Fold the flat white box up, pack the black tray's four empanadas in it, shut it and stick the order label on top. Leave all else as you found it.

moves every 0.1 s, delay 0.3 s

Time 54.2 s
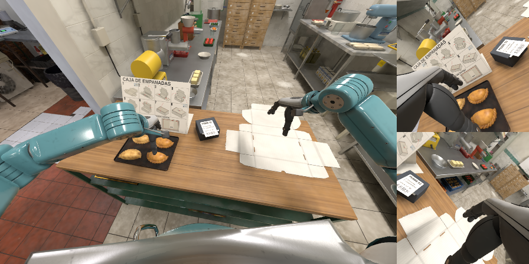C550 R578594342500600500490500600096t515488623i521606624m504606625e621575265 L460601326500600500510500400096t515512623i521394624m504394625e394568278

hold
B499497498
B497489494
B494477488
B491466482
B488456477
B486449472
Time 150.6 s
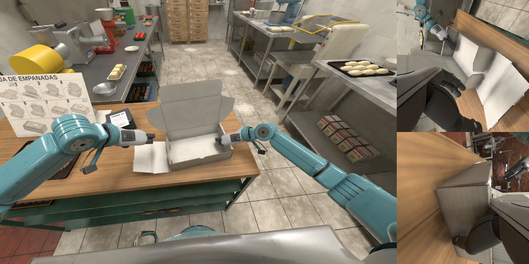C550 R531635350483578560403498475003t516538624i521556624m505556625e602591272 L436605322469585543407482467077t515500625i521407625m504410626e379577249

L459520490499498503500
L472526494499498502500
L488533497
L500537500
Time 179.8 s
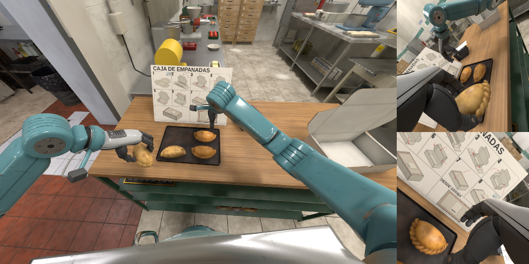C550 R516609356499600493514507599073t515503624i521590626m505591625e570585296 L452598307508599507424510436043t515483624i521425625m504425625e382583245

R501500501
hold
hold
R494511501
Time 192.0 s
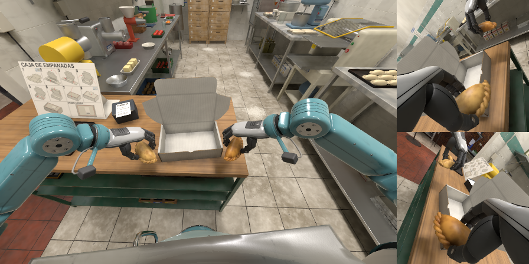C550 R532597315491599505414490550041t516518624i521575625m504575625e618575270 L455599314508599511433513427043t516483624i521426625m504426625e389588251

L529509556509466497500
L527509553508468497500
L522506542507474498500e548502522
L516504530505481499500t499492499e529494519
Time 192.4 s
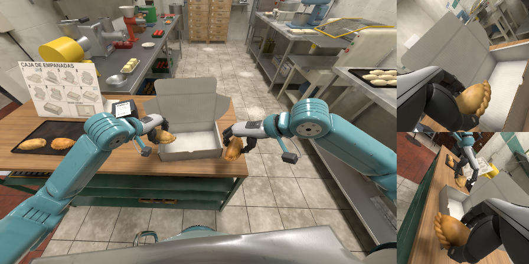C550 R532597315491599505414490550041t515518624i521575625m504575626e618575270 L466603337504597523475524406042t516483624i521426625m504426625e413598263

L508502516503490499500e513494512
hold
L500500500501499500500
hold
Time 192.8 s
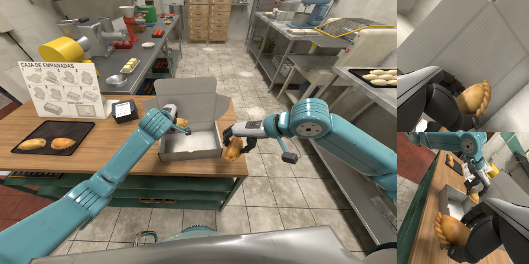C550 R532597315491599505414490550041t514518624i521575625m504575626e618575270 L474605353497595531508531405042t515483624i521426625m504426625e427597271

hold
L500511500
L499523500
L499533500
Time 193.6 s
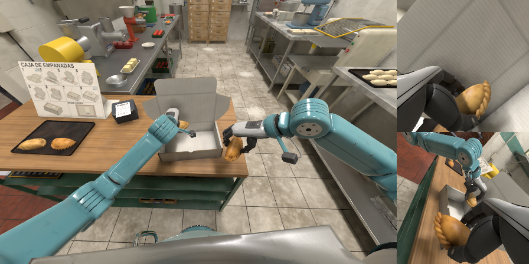C550 R532597315491599505414490550041t514518624i521575625m504575626e618575270 L474615354497595532510532406042t514483624i521426625m504426625e427601266

L500520500e500503496
L500516499t502492499m500503499e501503496
L500514499e501502496
L500508500
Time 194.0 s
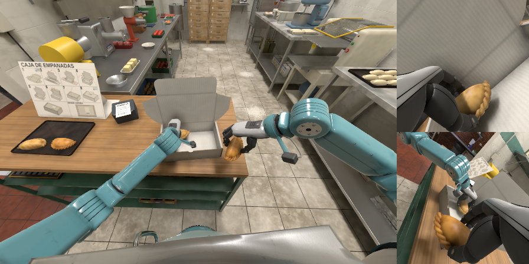C550 R532597315491599505414490550041t514518624i521575625m504575626e618575270 L474629354497595532510533406042t514483624i521426625m504426625e427603263

L500503500
hold
hold
L500502499t500495499i500504499m500502499
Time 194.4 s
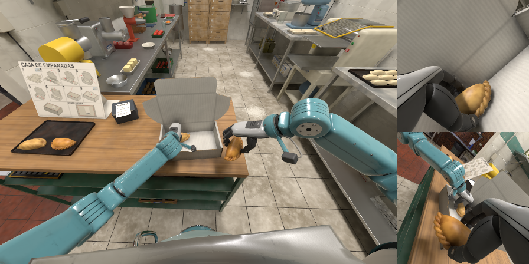C550 R532597315491599505414490550041t514518624i521575625m504575626e618575270 L474633354497594533510533406042t515482624i521426625m504426625e427604263

L500502498t500498500i500501500m500501500
L500502497t500501500i500499500m500499500
L500500497t500502500i500499500m500499500
L500493498t500503500i500499500m500498500
R499500502500501500500 L500484499t500503500i500498500m500498500
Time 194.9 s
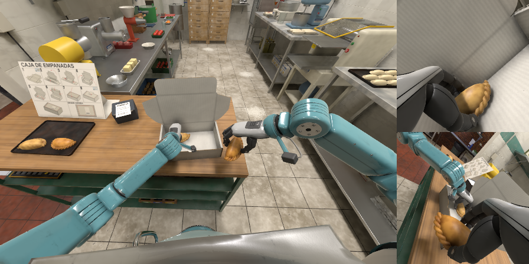C550 R532597315491599505414490550041t514518624i521575625m504575626e618575270 L474634353497595532510533406043t515482624i521424626m504425625e427604262

R494501509501506501500 L500476500t500506500i500494500m500494500
R487503519503513502500 L500470501t500507500i500491500m500491500
R477506532505521503500 L499459501
R470508543506527504500 L500452500e499488517
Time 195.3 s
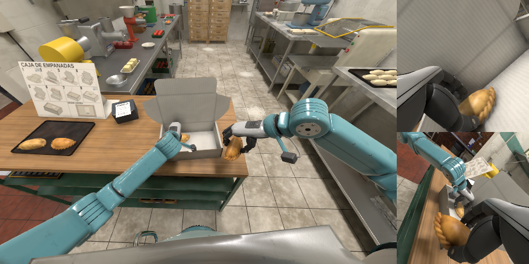C550 R531598316491599506416489552041t514518624i521575625m504575626e617576270 L474628353497595532510532406050t515486624i521422625m504422625e427603263

R466508549507531504500 L499456498500501500500
R464509550507533504500 L496466492499504500500m500498500
R463509550508534505500 L486477473496516502500m500499500
R465510548508533505500 L476485454493529503500
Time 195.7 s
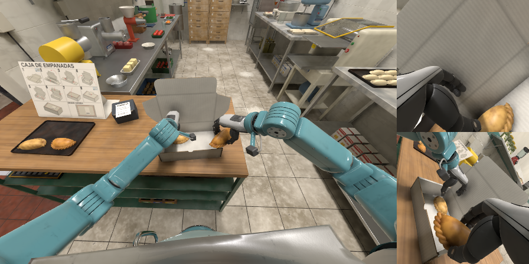C550 R520601333490598517440481578041t514518624i521575625m504575626e600588279 L474610353497595533509533406062t515491624i521415625m504414625e426599269

R471515539507526503500 L471489442491536503500m500501500
R479523527505518502500 L471490438491538503500e429476470
R490532515503510501500 L473490439491539504500e432467468
R497539505 L474490442491537503500e442464468
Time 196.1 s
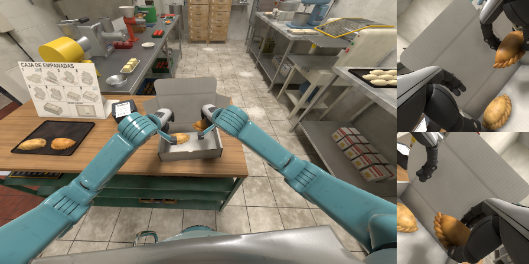C550 R506606353495595530481470594041t514518624i521575625m504575626e573596285 L466602336504597524475525406063t515492624i521414625m504414625e408596262

R500541500 L479491453492529502500
R501539500 L485495467494520501500
R501530501 L492497483497511500500
R500522500e501503496 L497499494498504500500
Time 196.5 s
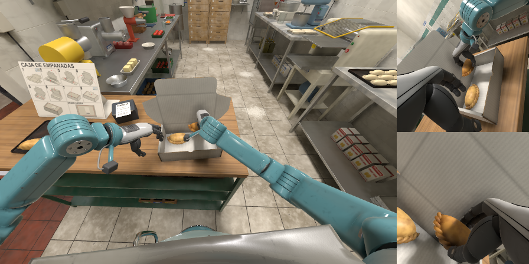C550 R503621357497595532490468594041t514518624i521575625m504574626e568600281 L456598312508599511431513429063t515492624i521414625m504414625e384583249

R500517499e501501497
R501514500e500502497 L500501501
R500509500e500502498
hold
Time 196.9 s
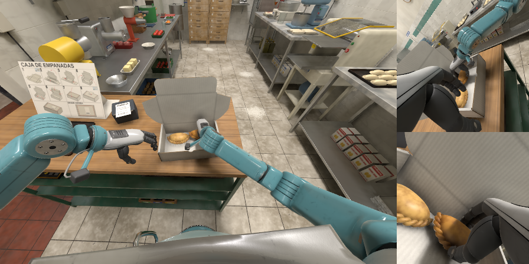C550 R503631357497595533490467594041t514518624i521575625m504574626e568602278 L454597307508599507424510436063t515492624i521414625m504414625e380579247

Rt501509499i500495500m500495499
hold
Rt501507499i500496500m500496499
R501501499t500502500i500499500m500499500
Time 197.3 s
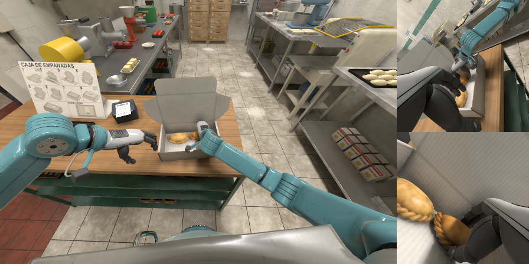C550 R503633357496594533490467594041t514518624i521575625m504575626e568602278 L454597307508599507424510436063t515492624i521414625m504414625e380579247

R501501498t500499500i500500499m500501500
R501501497t500498500i500501499m500502500
R500500497t500498500i500502500m500502500
R500493499t500497500i500502500m500502500
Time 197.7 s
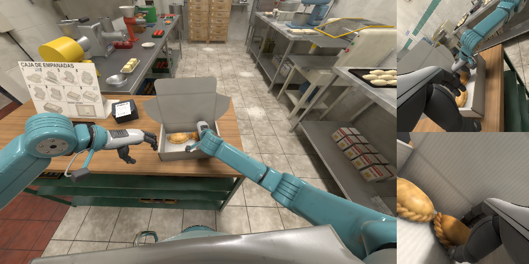C550 R503633357496595532490467594042t514518624i521576626m504576626e569602277 L454597307508599507424510436063t515492624i521414625m504414625e380579247

R500484500t500494500i500505500m500506499
R500475500t500491500i500508500m500509499
R500470500t501493500
R500460500
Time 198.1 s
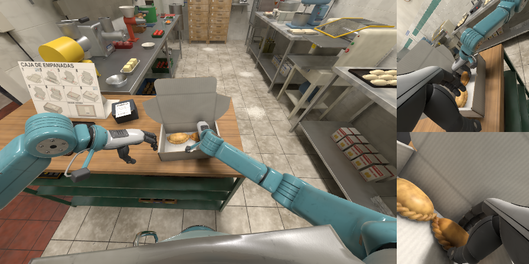C550 R503630356497595532490467594049t514515624i521579625m504579626e569602278 L454597307508599507424510436063t515492624i521414625m504414625e380579247

R500451500e498487517
R501455498500499500500e500487516
R506466494499496499500e507490510
R519478477496484498500e534493499 L500500500
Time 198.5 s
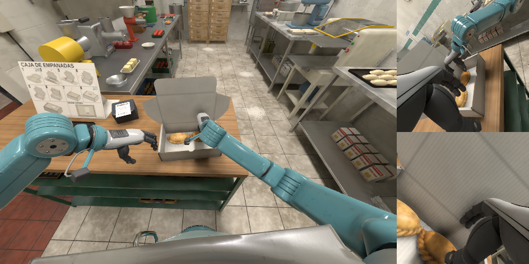C550 R503614356496594533490467594062t515508624i521586626m504586625e568599282 L454597307508599507424510436063t515492624i521414625m504414625e380579247

R533486458494472496500e562490489
R541489447492465495500
R542490444492462495500
R541490444491462495500
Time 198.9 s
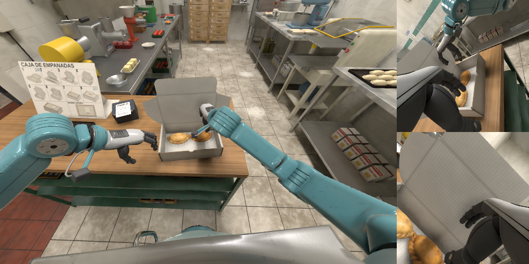C550 R511603346493596527469472591063t515508624i521586626m504586625e582595283 L454597307508599507424510436063t515492624i521414625m504414625e381580247

R539490447492465495500
R531492458493472496500
R521495471494480498500
R511498485496489499500
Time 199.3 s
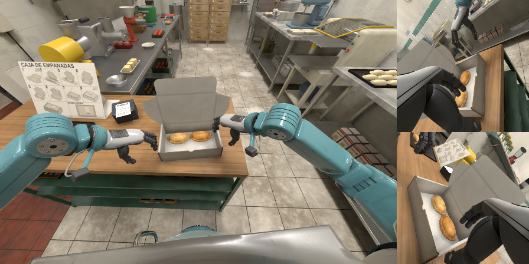C550 R528599323490599512424485564063t515508624i521586626m504586625e612581273 L454597307508599507424510436063t515492624i521414625m504414625e380579247

R504499495
hold
hold
hold
